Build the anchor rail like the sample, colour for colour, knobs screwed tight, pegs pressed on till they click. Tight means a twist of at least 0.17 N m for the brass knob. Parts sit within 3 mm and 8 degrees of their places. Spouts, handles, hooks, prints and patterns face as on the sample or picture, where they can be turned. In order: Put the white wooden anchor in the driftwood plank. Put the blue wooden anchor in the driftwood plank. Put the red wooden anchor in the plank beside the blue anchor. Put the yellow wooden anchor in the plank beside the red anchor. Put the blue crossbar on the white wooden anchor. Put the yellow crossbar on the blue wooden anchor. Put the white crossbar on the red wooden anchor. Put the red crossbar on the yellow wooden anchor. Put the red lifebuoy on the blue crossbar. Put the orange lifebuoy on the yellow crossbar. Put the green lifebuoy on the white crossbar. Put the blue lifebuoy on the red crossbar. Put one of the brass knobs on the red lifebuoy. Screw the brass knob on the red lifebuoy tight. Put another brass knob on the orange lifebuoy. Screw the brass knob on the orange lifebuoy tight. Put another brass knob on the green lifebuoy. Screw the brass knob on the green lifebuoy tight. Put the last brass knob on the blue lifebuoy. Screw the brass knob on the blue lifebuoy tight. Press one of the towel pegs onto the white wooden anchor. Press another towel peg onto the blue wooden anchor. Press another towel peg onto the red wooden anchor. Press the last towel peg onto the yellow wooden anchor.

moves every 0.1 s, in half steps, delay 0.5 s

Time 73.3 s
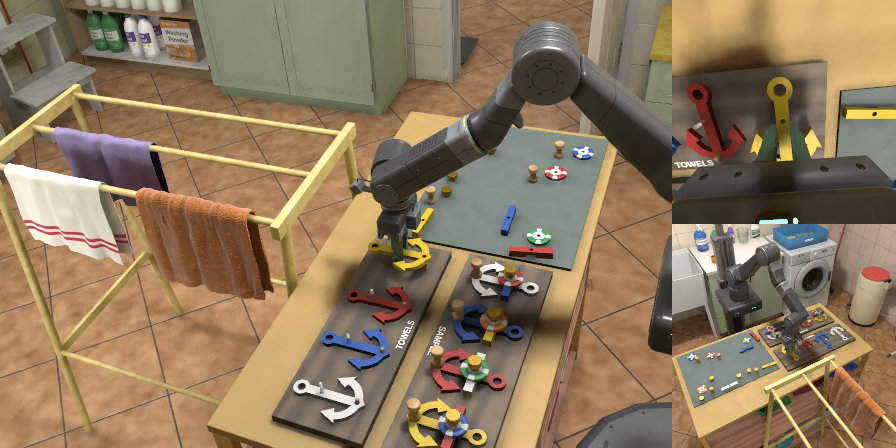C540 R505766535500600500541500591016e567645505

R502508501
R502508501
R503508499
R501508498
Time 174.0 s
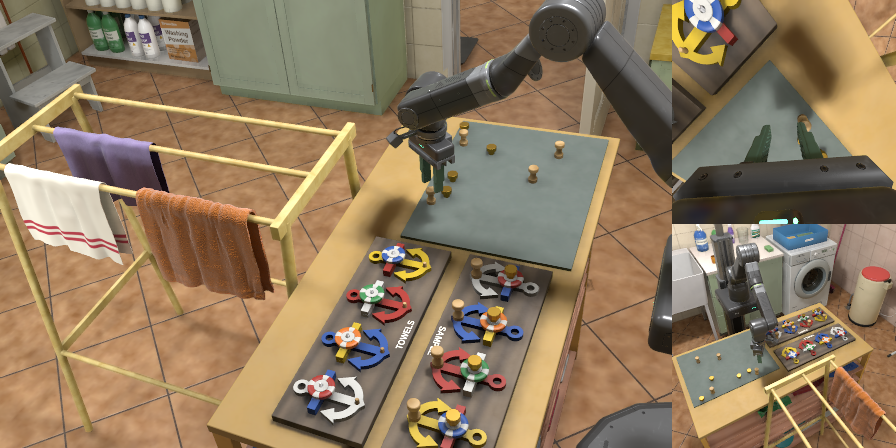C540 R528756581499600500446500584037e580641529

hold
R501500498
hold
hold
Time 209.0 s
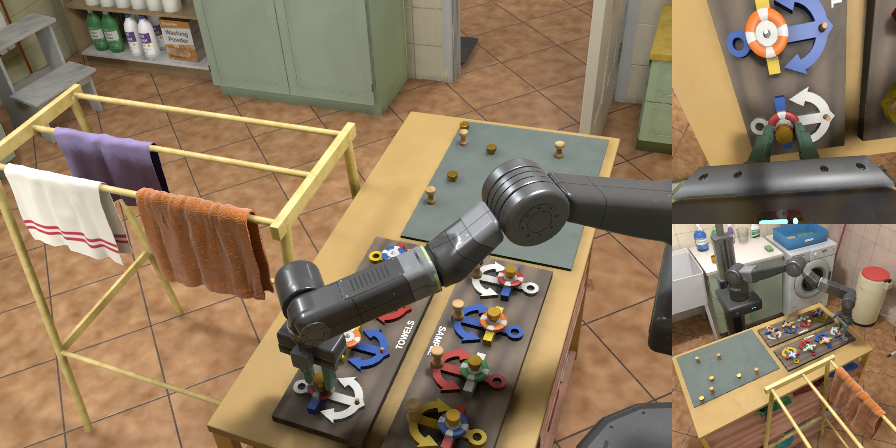C540 R463765454500600500592500462031e551676460

R504498501500386500500
R502496501500386500500
R502498501500386500500
R503498499500386500500
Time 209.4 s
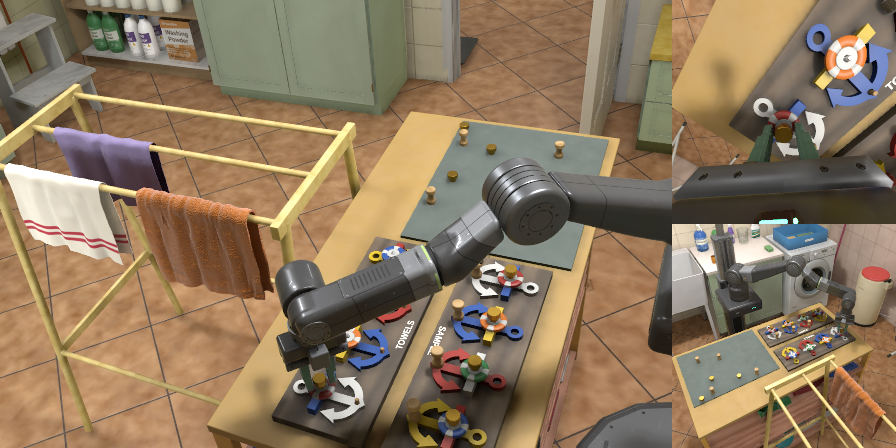C540 R463765454500600500590500544031e551676460

R504498501500386500500
R504498501500386500500
R502498501499386502500
R502498501499386502500
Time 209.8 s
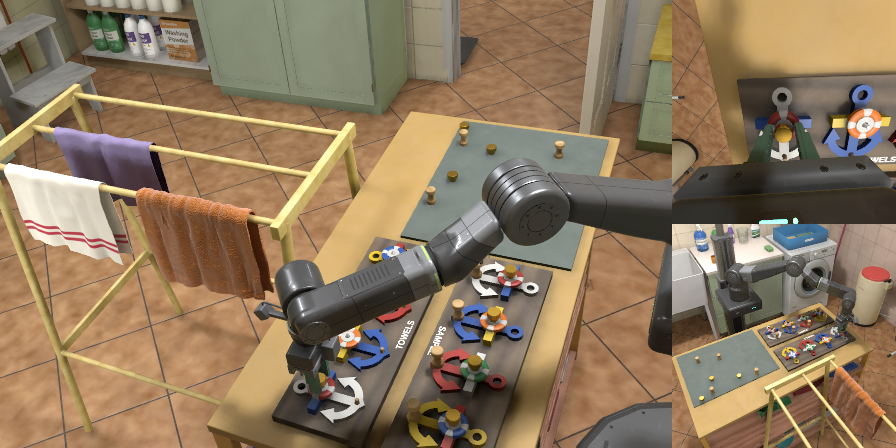C540 R463765454500600500526500597031e551676460

R504496501500386500500
R504496501500386500500
R502498501500386500500
R502498501500386500500
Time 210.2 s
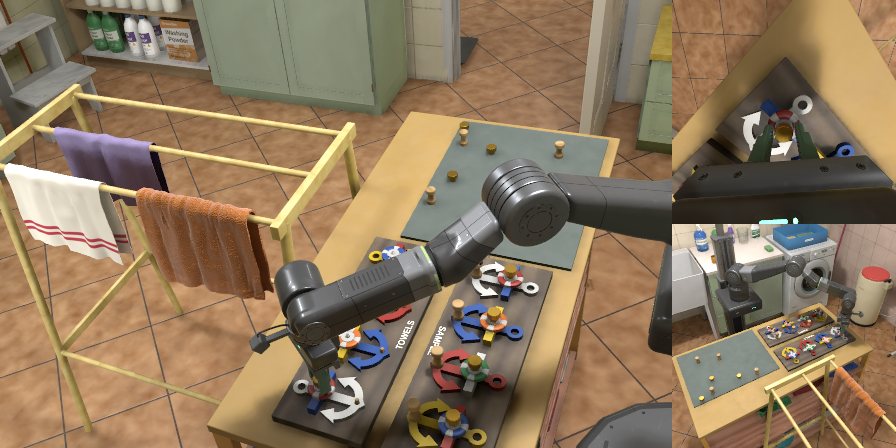C540 R463765454500600500444500583031e551676460

R502498501500386500500
R504498501499386502500
R504498501499386502500
R502496501500386500500
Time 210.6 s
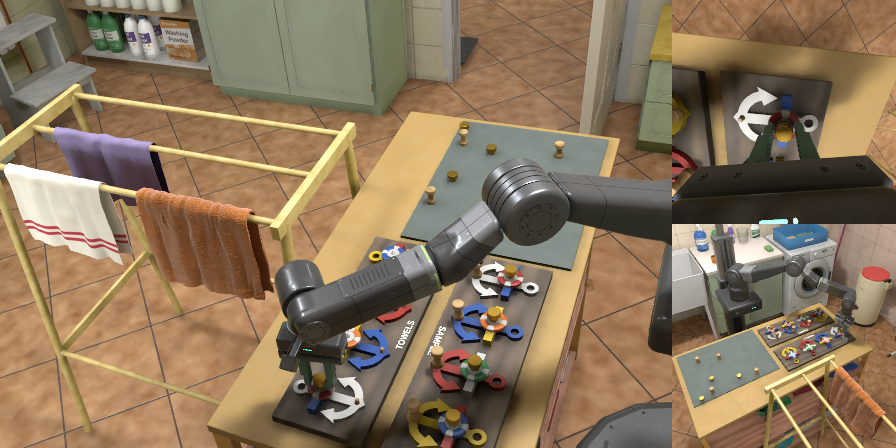C540 R463765454500600500401500513031e551676460

R502498501500386500500
R502498501499392502487
R504496501499432502500
R504496501500476500500
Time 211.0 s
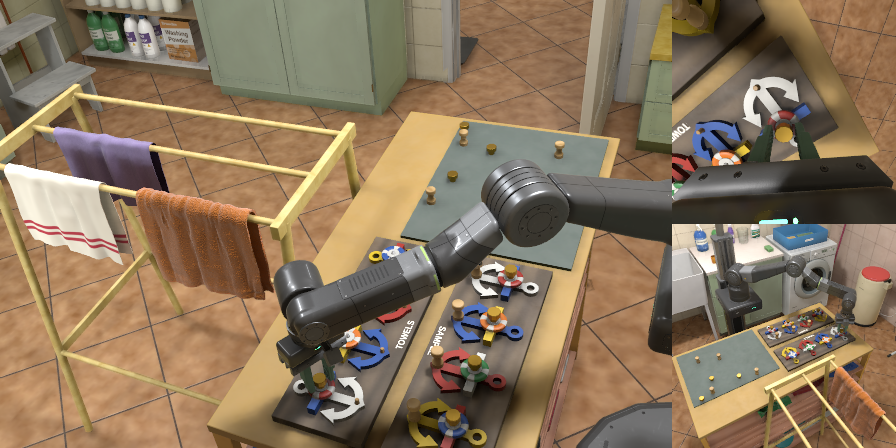C540 R463765454500600500425500434031e551676460

hold
hold
hold
R502498501500548500500
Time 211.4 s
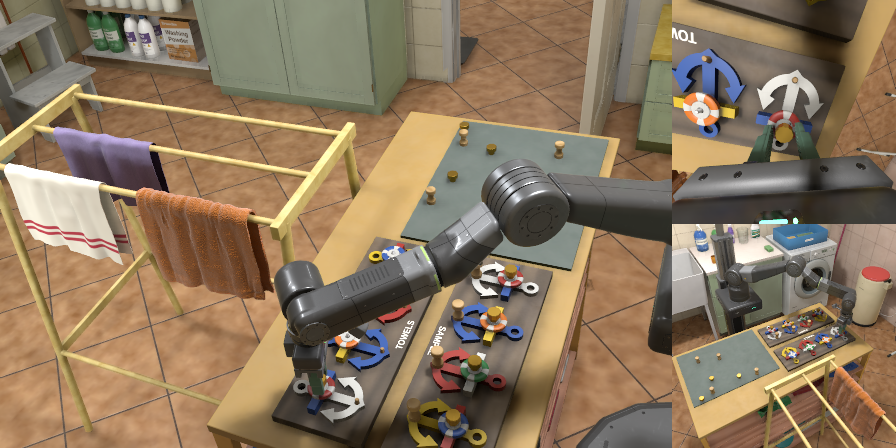C540 R463765454500600500498500400031e551676460

R502498501500594500500
R504498501500614500500
R504498501500610500500
R504498501500584500500
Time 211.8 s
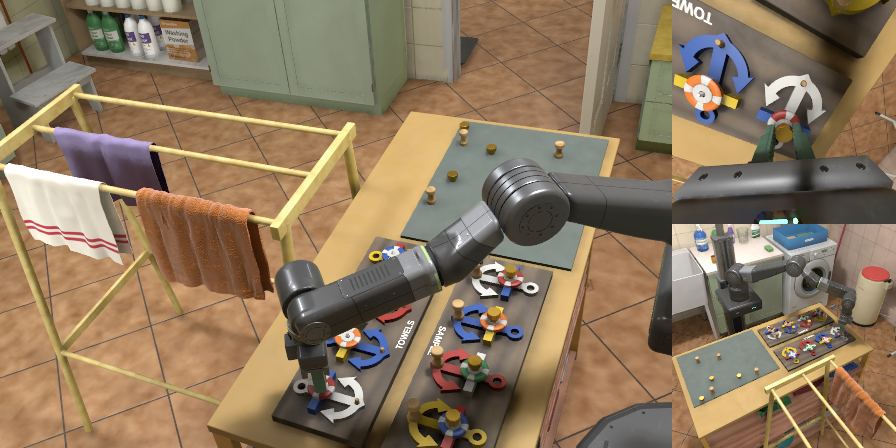C540 R463765453500600500509500400024e551676460

R502498501500556500500
R504498501500542500504
R504498501500538500500
R504498501500538500500
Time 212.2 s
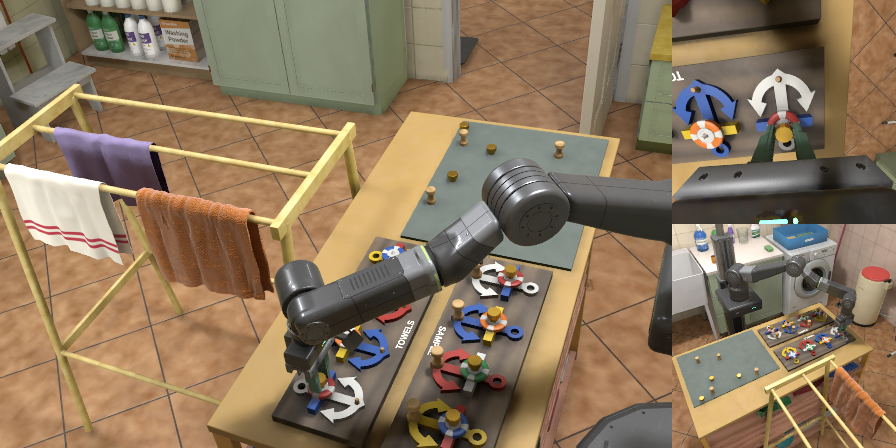C540 R463765453500600500447500415025e551676460

R504498501500546500500
R504498501500572500500
R504498501500598500500
R504498501500612500500
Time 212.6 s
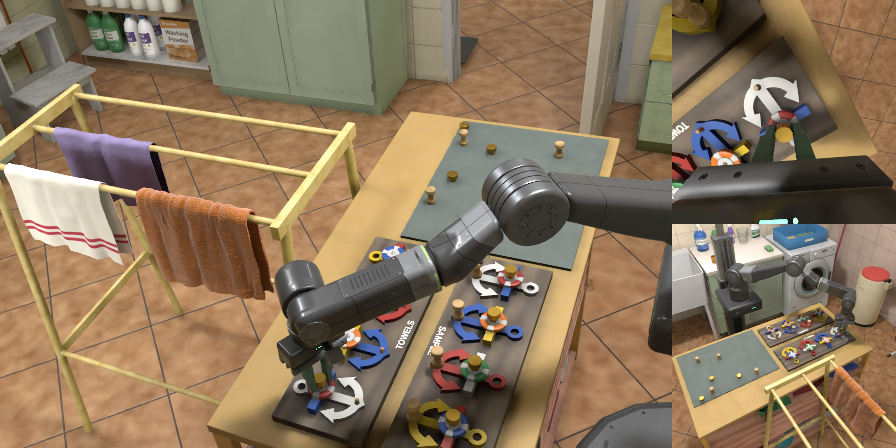C540 R463765453500600500417500444024e551676460

R504498501500616500500
R504498501500616500500
R502498501500614500500
R502498501500616500500
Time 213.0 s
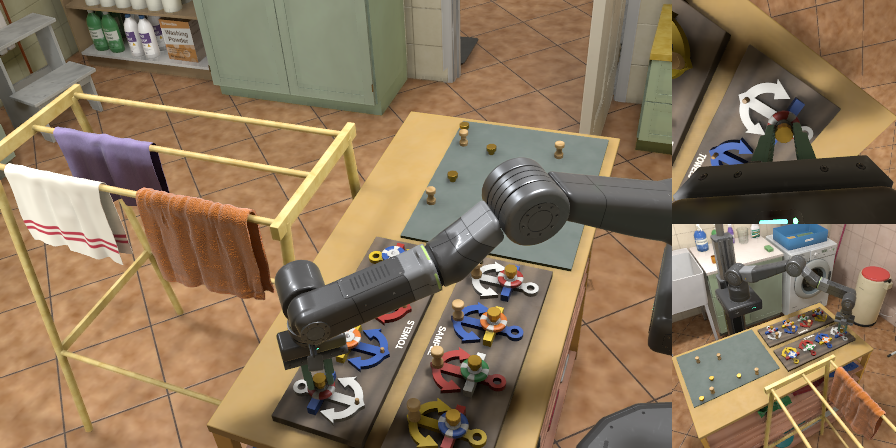C540 R463765453500600500401500485024e551676460

R502498501500616500500
R502498501500616500500
R502498501500616500500
R504498501500614500500
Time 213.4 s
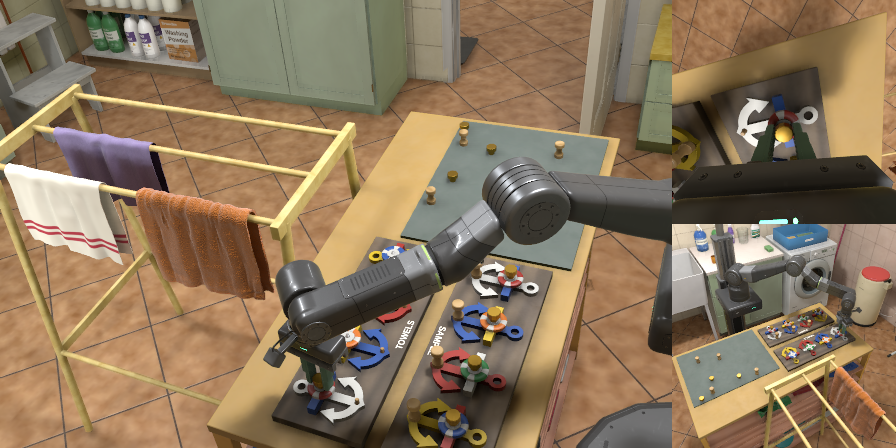C540 R463765454500600500423500564025e551676460

R504498501499616502500
R504498501499616502500
R502498501500616500500
R502498501500616500500
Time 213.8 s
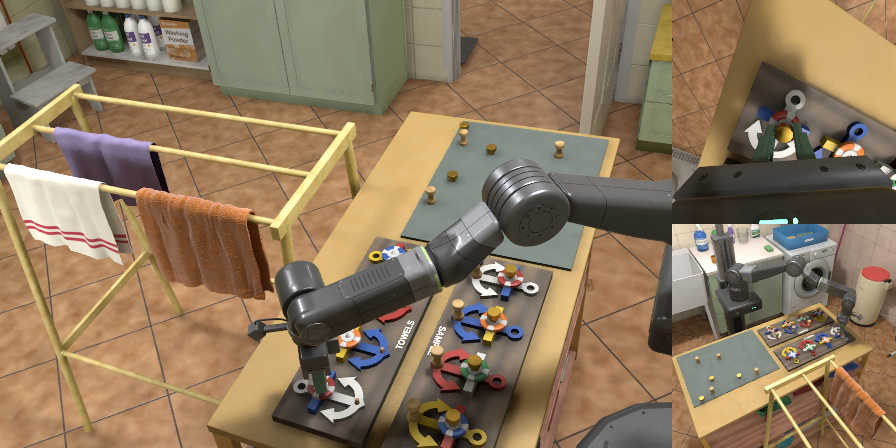C540 R463765453500600500497500600025e551676460

R504498501500610500500
R504498501499584502500
R504498501499556502500
R504496501500542500500
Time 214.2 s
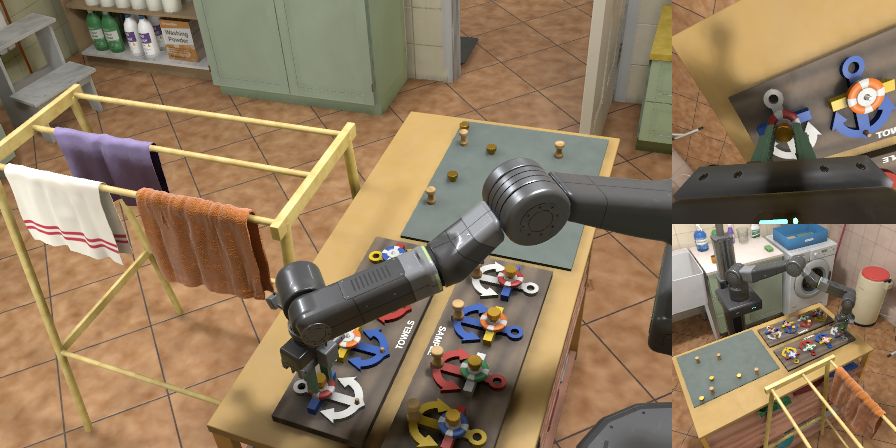C540 R463765453500600500573500568025e551676460

R504496501500540500500
R504496501500538500500
R504498501500544500500
R504498501500570500500
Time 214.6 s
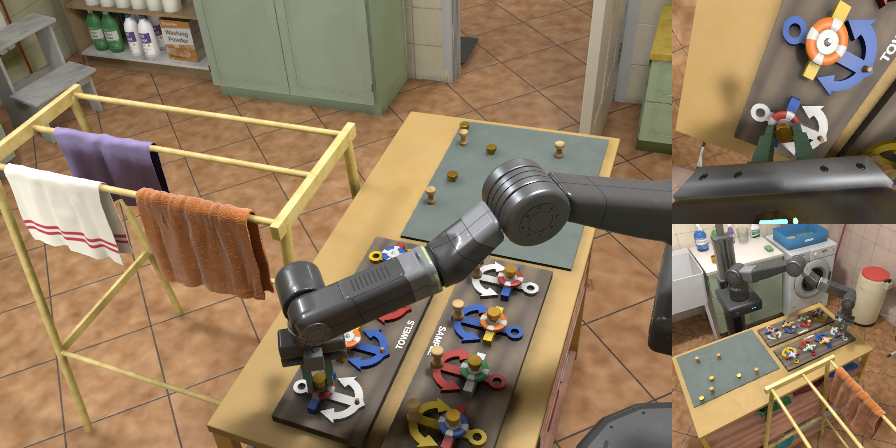C540 R463765453500600500600500506024e551676460

R504498501500598500500
R502498501500612500500
R502498501500608500510
R502498501499568502506
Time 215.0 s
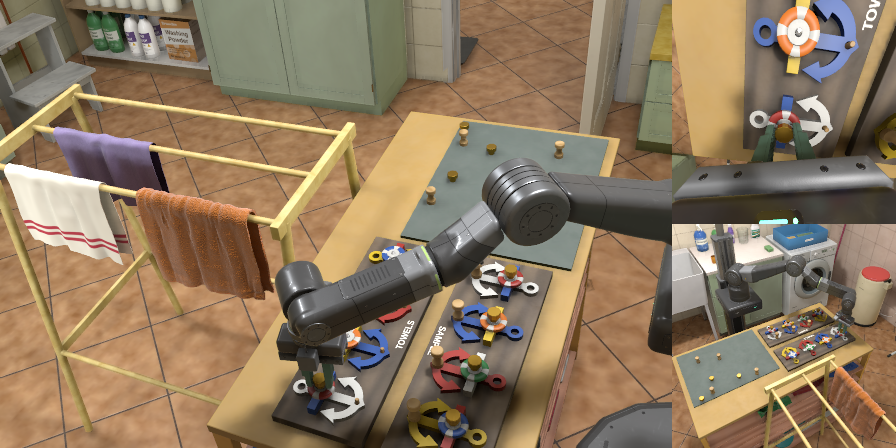C540 R463765453500600500597500477024e551676460

R502498501499526502500
hold
hold
hold
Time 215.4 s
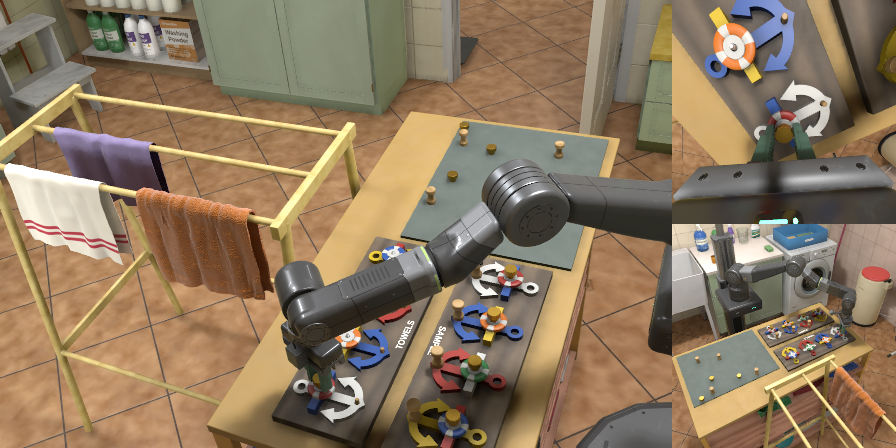C540 R463765454500600500558500419025e551676460

R504496501
hold
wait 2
R502498501500452500500
R502498501500406500500
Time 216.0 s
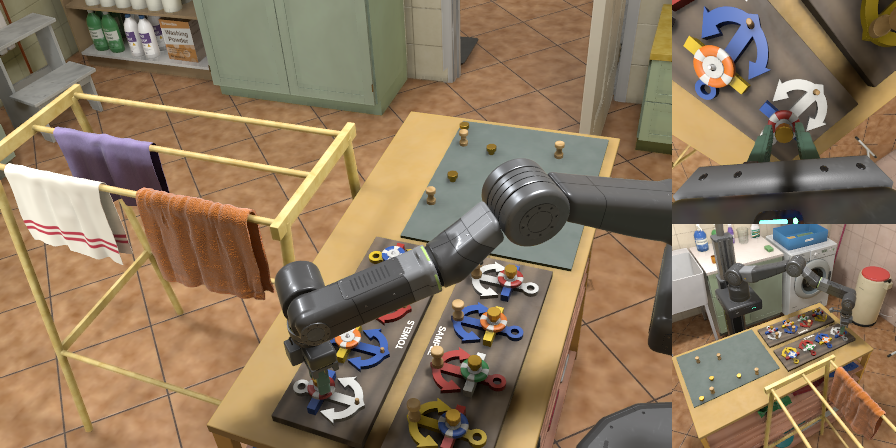C540 R463765454500600500541500409031e551676460

R503498499500388500500
R504498500500386500500
R504498501500386500500
R501498503500386500500
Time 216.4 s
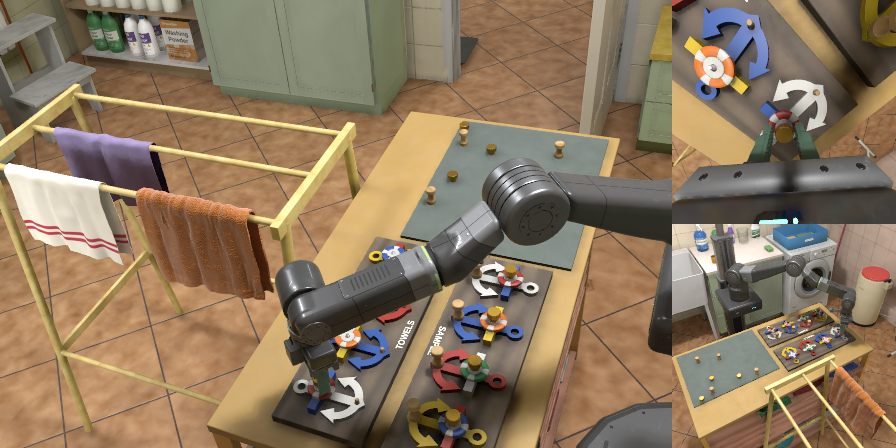C540 R463765454500600500544500410031e551676460

R502498501500386500500
R504498501500386500500
R504496501500386500500
R504496501500386500500
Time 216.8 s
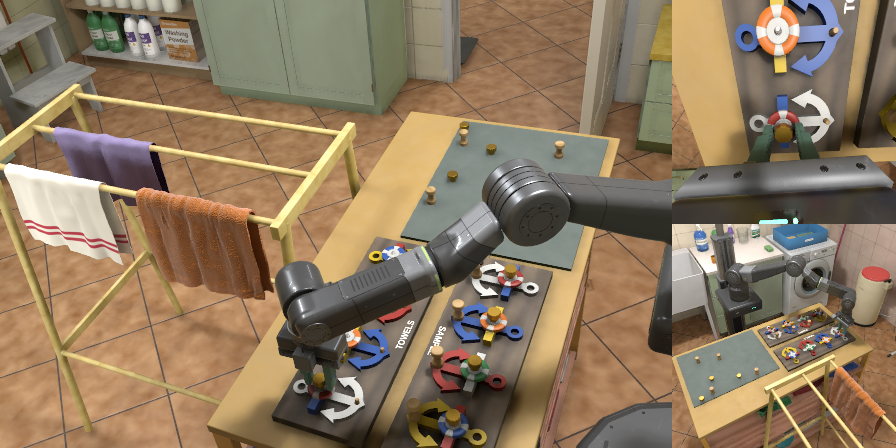C540 R463765453500600500596500472031e551676460

R502498501500386500500
R502498501500386500500
R502498501500386500500
R504498501500386500500
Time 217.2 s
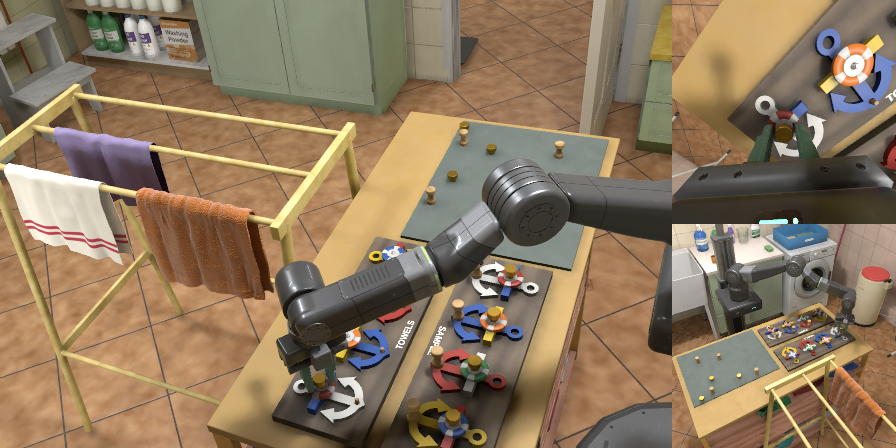C540 R463765454500600500584500554031e551676460

R504498501500386500500
R502496501500386500500
R502496501500386500500
R504498501500386500500
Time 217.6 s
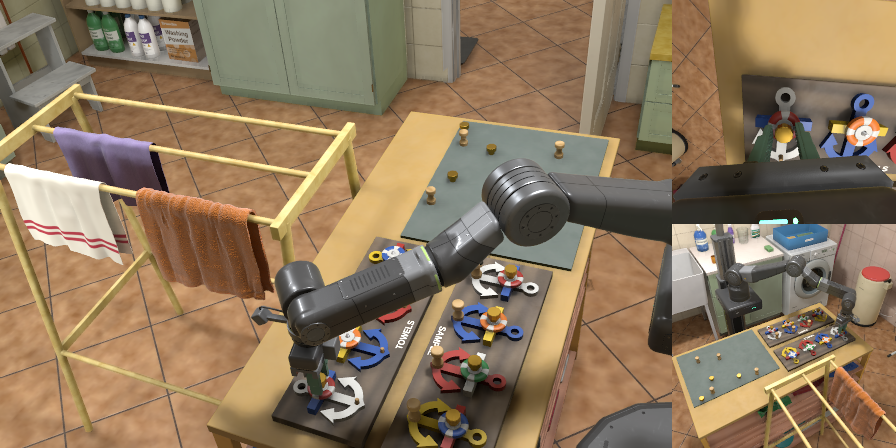C540 R463765454500600500515500599031e551676460

R504498501500386500500
R502498501500386500500
R502498501500386500500
R503498499499386502500
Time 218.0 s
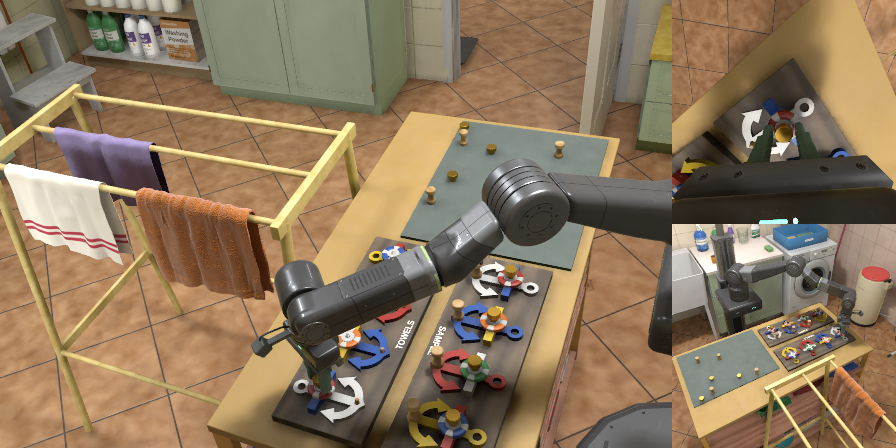C540 R463765454500600500436500577031e551676460

R504498500499386502500
R504496501500386500500
R502498501500386500500
R502498501500386500500
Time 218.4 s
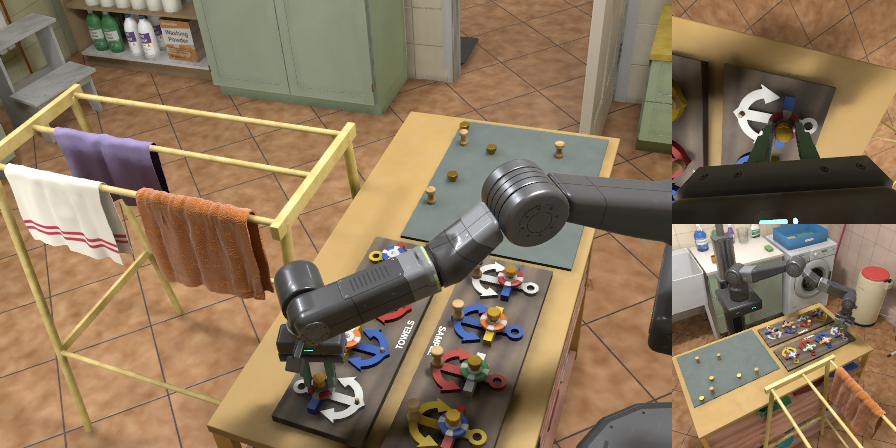C540 R463765454500600500400500502031e551676460

R504498501500386500500
R504496501500394500487
R502498501499432502500
R502498501
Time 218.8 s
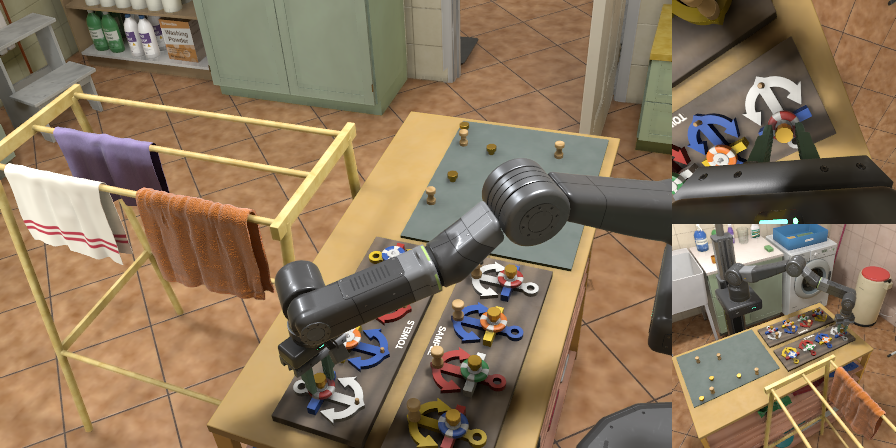C540 R463765453500600500432500426031e551676460

R504498501500496500500
hold
hold
R502496501500500500494
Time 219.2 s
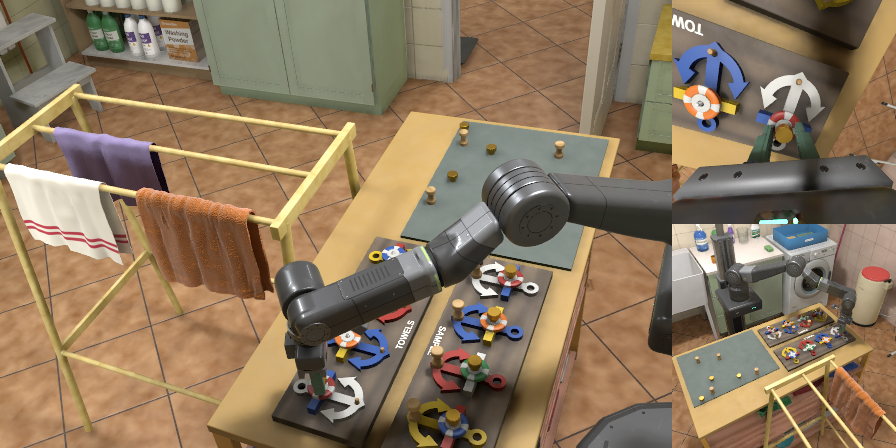C540 R463765453500600500504500400031e551676460

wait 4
R502496501500548500500
R502496501500596500500
R504498501500614500500
R504498501500610500500
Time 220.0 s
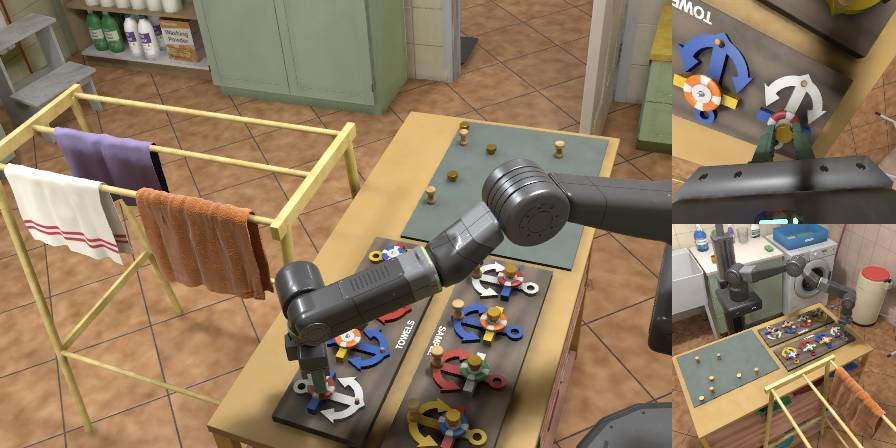C540 R463765453500600500509500400024e551676460

R504498501500584500504
R504498501500556500500
R504498501500542500500
R502498501500538500500
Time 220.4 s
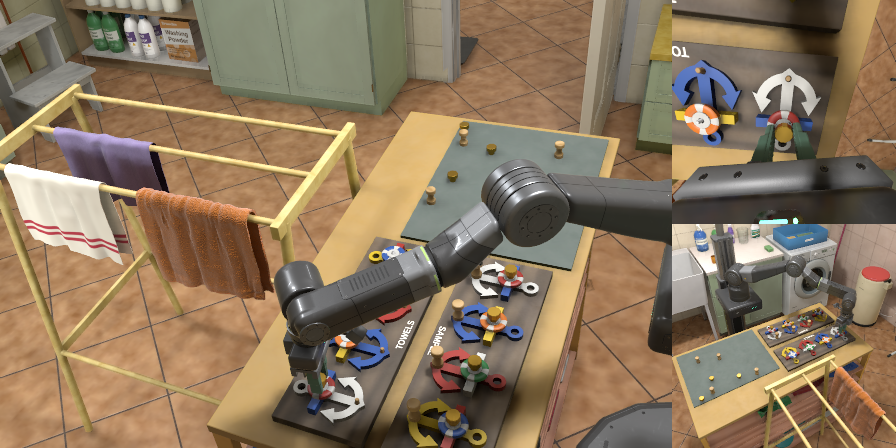C540 R463765453500600500465500406025e551676460

R502498501500538500500
R504498501500544500500
R504498501500572500500
R504498501500600500500
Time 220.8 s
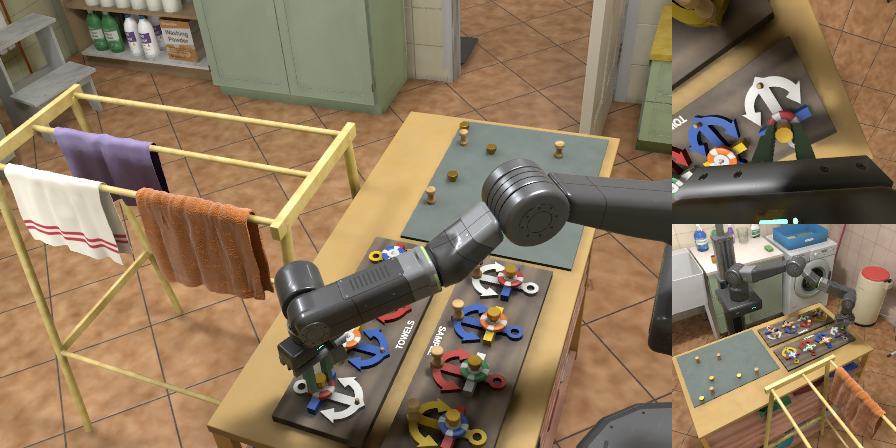C540 R463765453500600500421500438024e551676460

R504498501500612500500
R502498501500614500500
R502498501500616500500
R502498501500610500500
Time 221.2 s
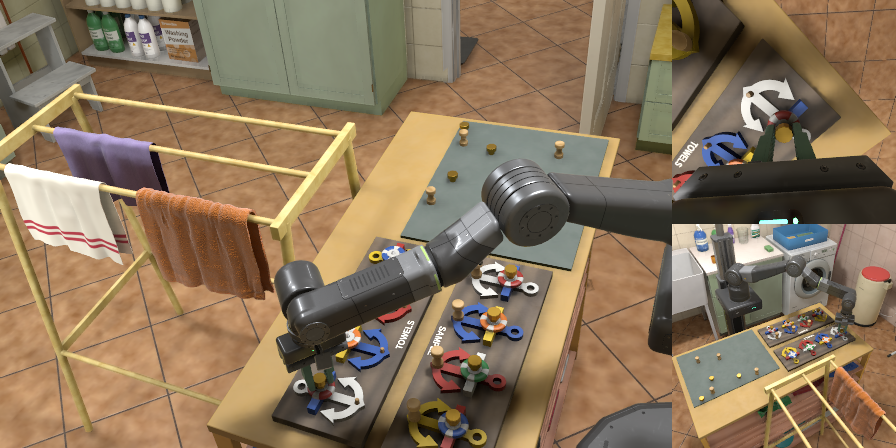C540 R463765453500600500406500467025e551676460

R502496501500584500500
R504496501500556500500
R504496501500542500500
R502498501500540500500
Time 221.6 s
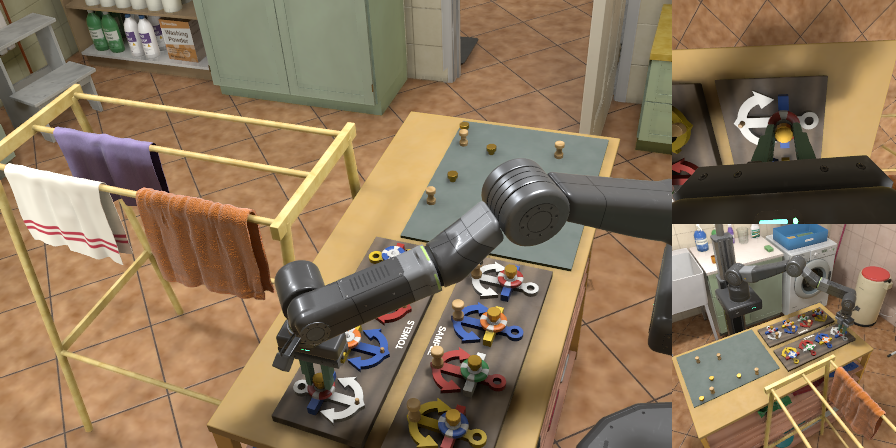C540 R463765453500600500411500546025e551676460

R502498501500540500500
R504498501500544500500
R504498501500570500500
R502498501500598500500
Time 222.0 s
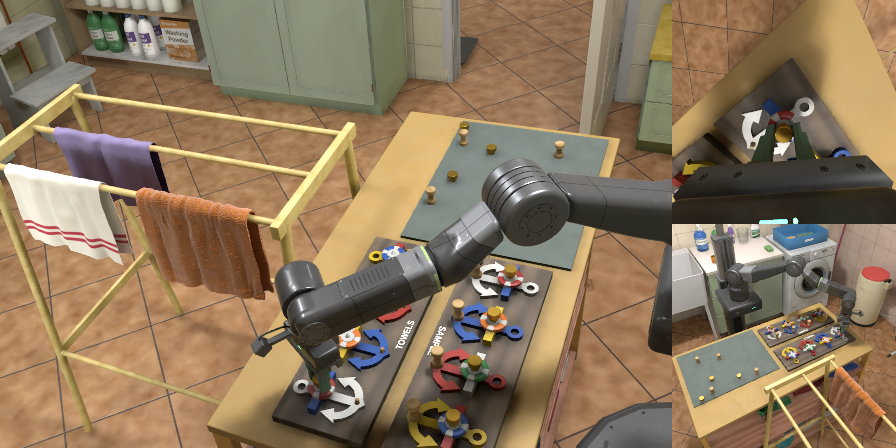C540 R463765454500600500449500586024e551676460

R502498501500610500500
R502498501500610500500
R504498501499584502500
R504496501499556502500
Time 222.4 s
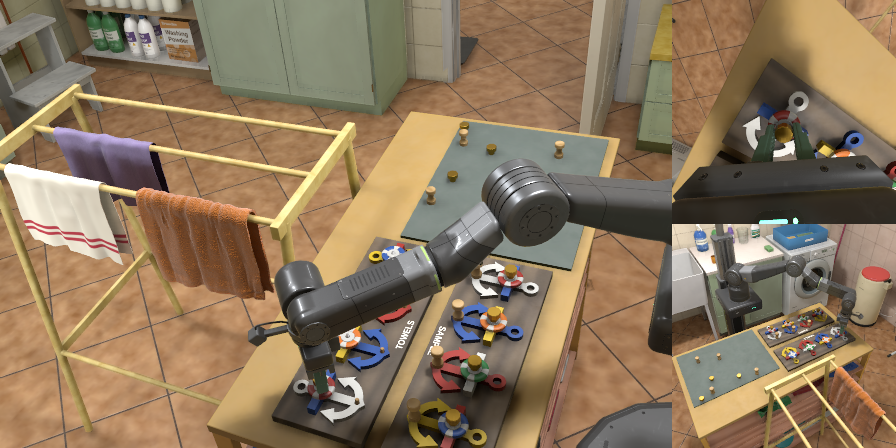C540 R463765453500600500480500598024e551676460

R504496501500542500500
R502496501500540500500
R502496501500538500500
R504498501500544500500
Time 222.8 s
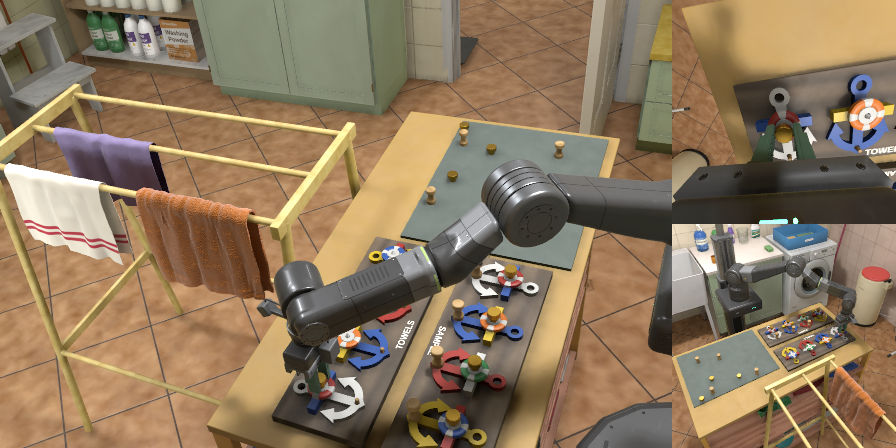C540 R463765453500600500553500585025e551677460

R504498501500570500500
R504498501500598500500
R502498501500612500500
R504498501500610500500
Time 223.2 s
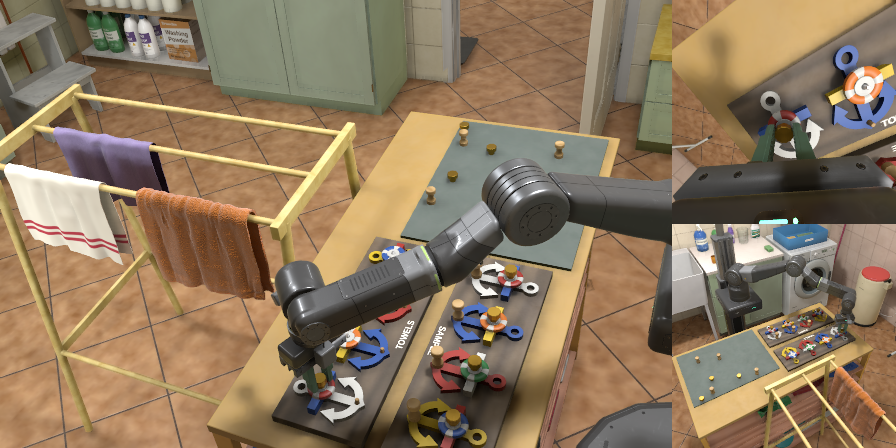C540 R463765453500600500577500563024e551676460

R504498501500584500500
R504498501500556500500
R502498501500542500500
R502496501500538500500
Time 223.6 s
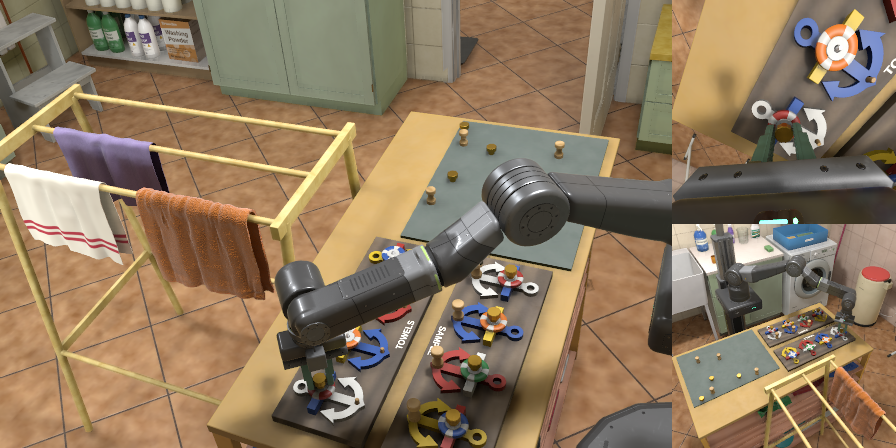C540 R463765453500600500599500511025e551676460

R502496501500538500500
R502498501500544500500
R502498501499572502500
R504498501499592502510
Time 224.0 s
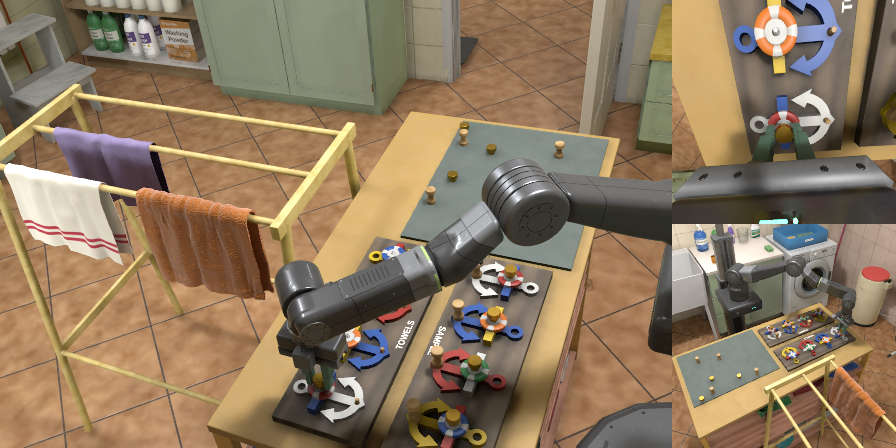C540 R463765454500600500590500457024e551676460

R504498501500564500507
R502496501500524500500
R502496501500506500500
hold
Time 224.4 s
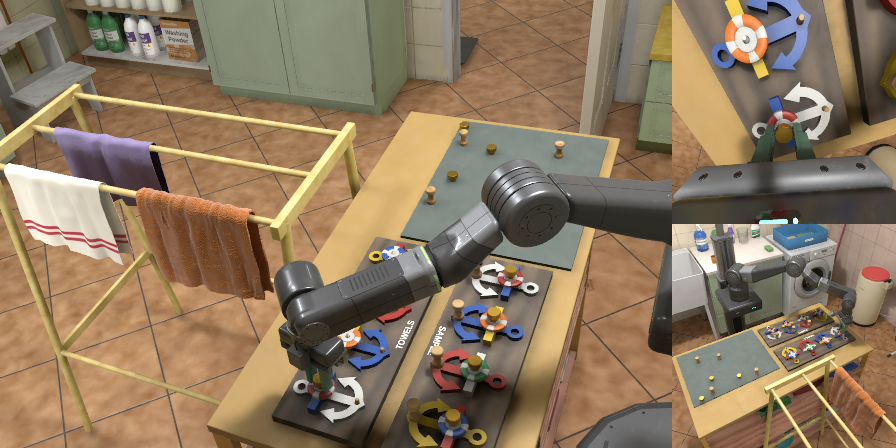C540 R463765453500600500572500431025e551677460

hold
hold
hold
hold
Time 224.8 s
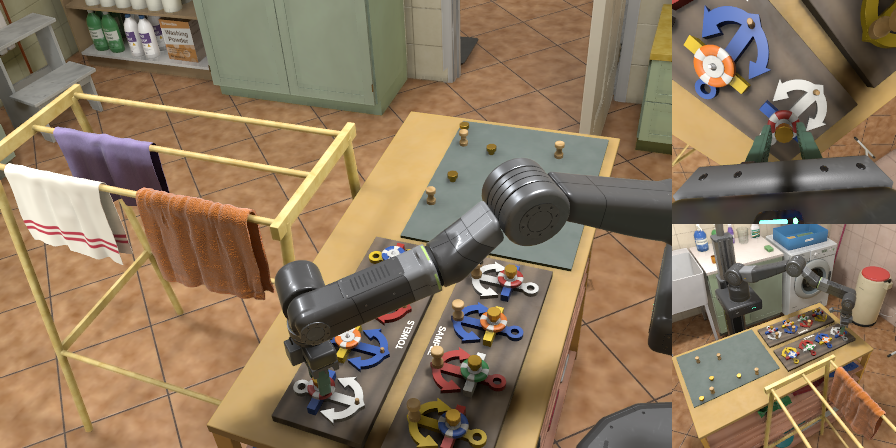C540 R463765453500600500541500409035e551676460

R502498501500452500500
R502498501500406500500
R504498501500388500500
R504498501500386500500
R502498501500386500500
R502498501500386500500
